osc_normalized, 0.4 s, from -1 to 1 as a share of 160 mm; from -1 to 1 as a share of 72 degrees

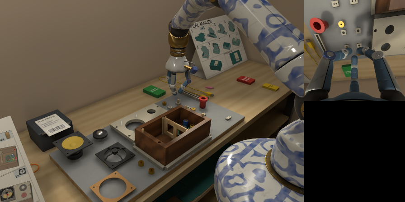R 593 -173 103, -1 1 -100, 59 80 0, 14, tips 0 -15 146, 13 7 146, -13 8 146. Base. Camera -30 545 584, 64 -60 -49, -68 -73 0

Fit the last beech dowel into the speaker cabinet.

[0.068, -0.173, -0.186, -0.005, -0.007, -0.035, 0.80, 0.000, 0.000, 0.000, 0.000, 0.000, 0.000, 0.000, 0.000, 0.000, 0.000, 0.000, 0.000]
